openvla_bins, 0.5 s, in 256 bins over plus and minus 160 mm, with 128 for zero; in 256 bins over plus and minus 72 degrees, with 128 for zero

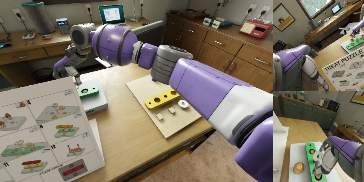R -284 -24 482, -5 85 52, -97 -17 18, 24, tips 17 20 106, 17 73 108, 7 45 65, -10 42 57. L -512 34 97, 0 70 71, 46 63 -62, 96, tips 15 12 123, 21 -106 124, 4 -106 125, -13 -107 122. Base. Head -27 45. Camera 440, 0 -70 -71

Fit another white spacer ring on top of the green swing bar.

123 129 127 128 128 128 22 128 128 128 128 128 128 128 128 128 128 128 128 128 128 128 128 128 128 255 128 128 128 128 128 128 128 128 128 128 128 128 128 128 128 128 128
